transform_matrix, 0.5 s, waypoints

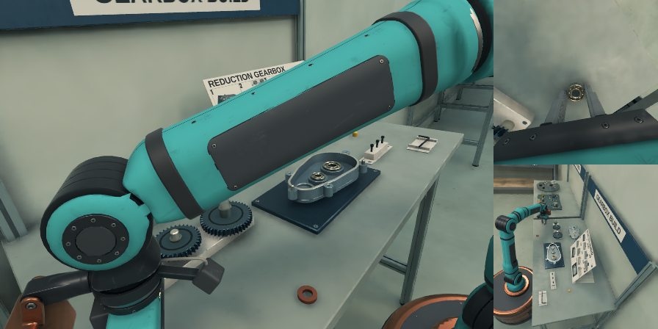R 435 558 18, 0 0 -100, -83 56 0, 34. Camera 181 633 382, 62 -66 -42, -75 -65 -8
matrix: -0.561 -0.828 0.001 0.435 -0.828 0.561 -0.002 0.558 0.001 -0.002 -1.000 0.018; gripper: 0.034

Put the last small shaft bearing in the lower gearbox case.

matrix: -0.634 -0.773 -0.001 0.440 -0.773 0.634 -0.003 0.516 0.003 -0.001 -1.000 0.061; gripper: 0.024
